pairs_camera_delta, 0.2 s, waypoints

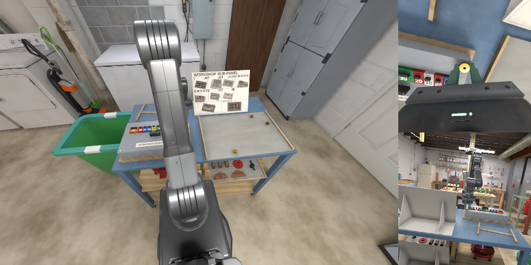R -96 -96 860, 0 68 73, 90 -32 29, 24. Camera 667, 0 -67 -74

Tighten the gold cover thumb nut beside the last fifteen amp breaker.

position x=+0 y=+0 z=+0 rotation rx=+0.0 ry=+0.0 rz=-0.1 grip=+9
